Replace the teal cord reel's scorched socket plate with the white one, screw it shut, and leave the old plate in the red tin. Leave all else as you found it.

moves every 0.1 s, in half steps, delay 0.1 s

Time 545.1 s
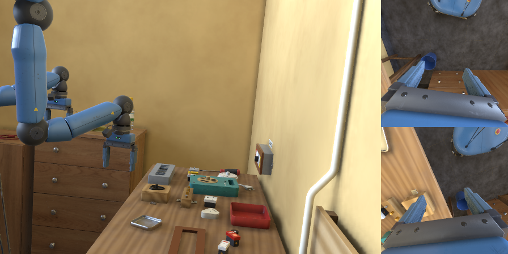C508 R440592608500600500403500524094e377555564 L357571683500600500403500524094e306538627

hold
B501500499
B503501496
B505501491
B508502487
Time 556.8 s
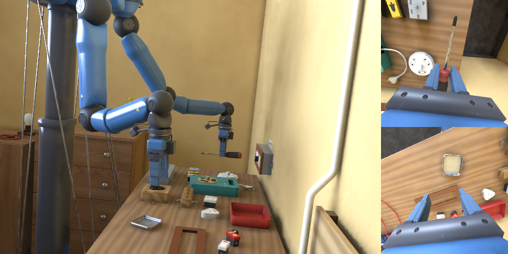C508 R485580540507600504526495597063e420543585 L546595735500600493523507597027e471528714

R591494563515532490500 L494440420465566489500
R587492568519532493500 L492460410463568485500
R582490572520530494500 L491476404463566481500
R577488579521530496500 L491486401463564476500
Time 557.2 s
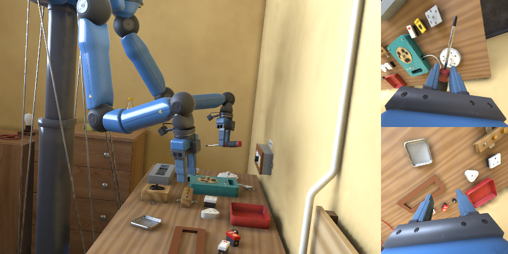C508 R505579553515598512548482586056e428542583 L545582719498595468567525570027e470529713

R571486585522530500500 L493492400463562472500
R567484587523530501500 L494492397463560467500
R563484591522528502500 L492492394464556465500
R556484595522528504500 L490492395466548464500
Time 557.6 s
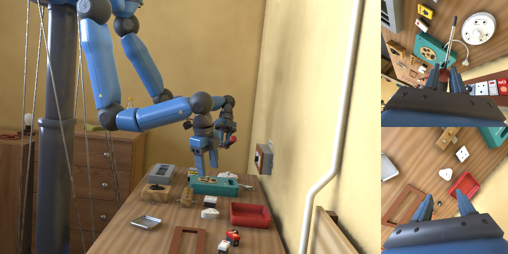C508 R522576571520595524566469569056e437540583 L543580696496583445595520523027e468531710

R549482599524528508500 L491492412472536472500
R544478599525526509500 L495494437482522482500
R539478601523526510500 L497498468491510491500
R534478604523526513500
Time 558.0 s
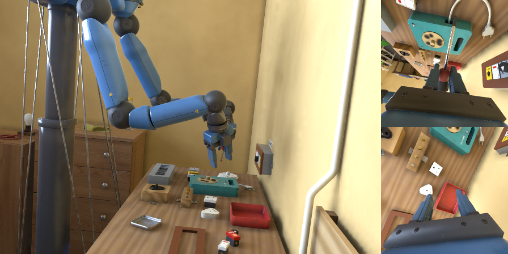C508 R533573593520591536580464548056e445538585 L542578678494571430600502493027e466532705

R527476605523524515500 L500498500
R523476605524524517500
R517476606524522519500
R512474606522522520500
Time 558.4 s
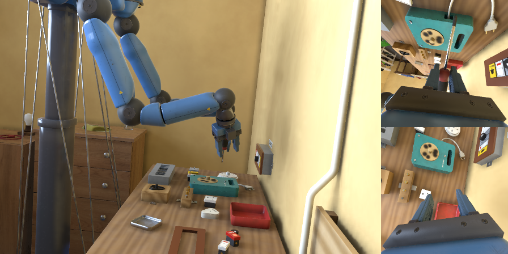C508 R540568616518586547591467525056e452535590 L542578676494570429600500492027e466532705

R505472605521522523500
R501472606519520524500
R496472606517520525500
R492472603518518527500
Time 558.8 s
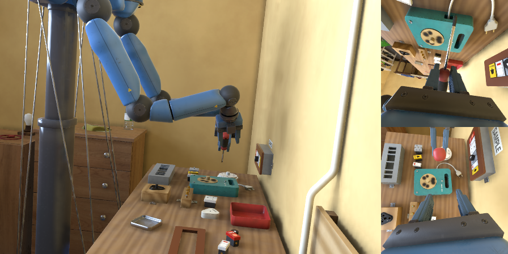C508 R542562640512581558598482505056e457532596 L542578676494571429600500492027e466532705

R491476583516514521500
R490482559511510517500
R493490531505506509500
hold
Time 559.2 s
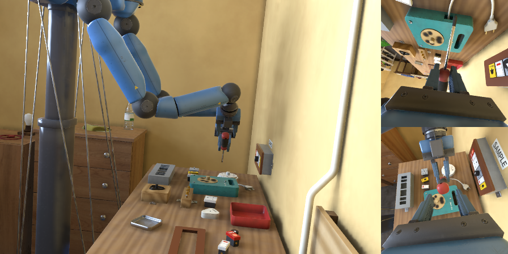C508 R541558658506576565600497494056e461530602 L542578676494571429600500492027e466532705

hold
hold
hold
hold
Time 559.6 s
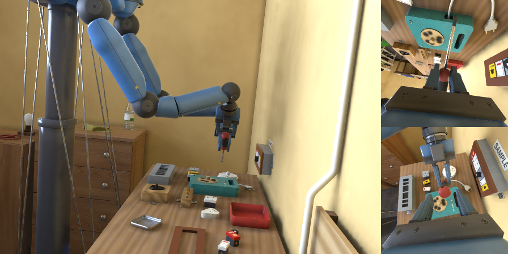C508 R540557660506575566600500492056e461529602 L542578676494571429600500492027e466532705

hold
R499512512
R501528524
R502538535501500502500
R501544542
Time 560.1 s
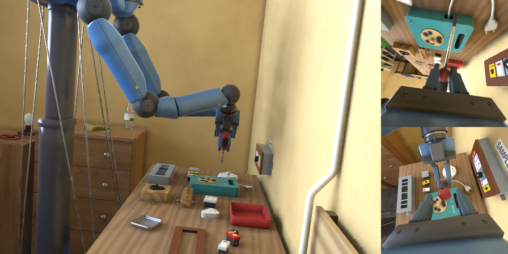C508 R540560663506575566600500492056e461529603 L542578676494571429600500492027e466532705

R501544540
R502538535
R502528526
R500520518
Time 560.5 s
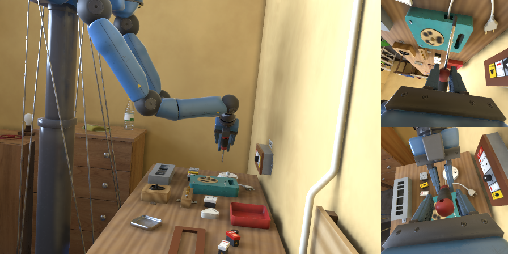C508 R541570671505575566600501492056e462528607 L542578676494571429600500492027e466532705

R499510507
R499502503
hold
hold
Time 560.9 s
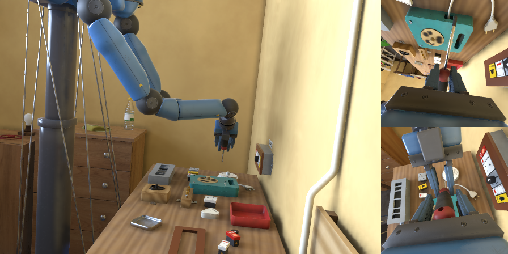C508 R541573674505575566600501492056e463527608 L542578676494571429600500492027e466532705

R499498498500500500460
R499498498500500500460
R500500500500500500460
hold
R498498501500500500460
R497498499500500500466
